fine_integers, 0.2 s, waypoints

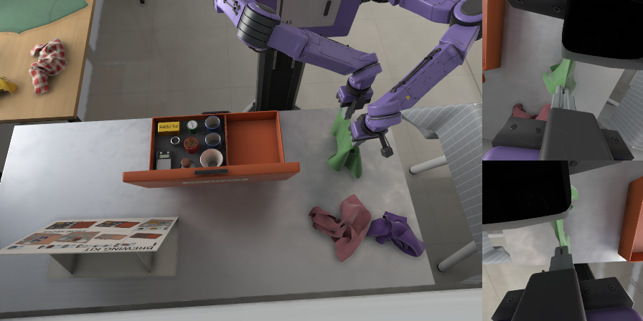R 399 129 165, 12 1 -99, 11 -99 0, 2. L 502 139 167, -12 -2 -99, -12 99 -1, 2. Base. Camera 958 -258 1111, -40 2 -92, 7 100 -1
39874,12910,16534,-31231,-1686,-1864,228,50249,13891,16724,1759,-30196,216,222,0,0,0

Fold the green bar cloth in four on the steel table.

37884,13172,14620,-31223,-1691,-1849,0,48258,14154,14808,1750,-30195,214,0,0,0,0
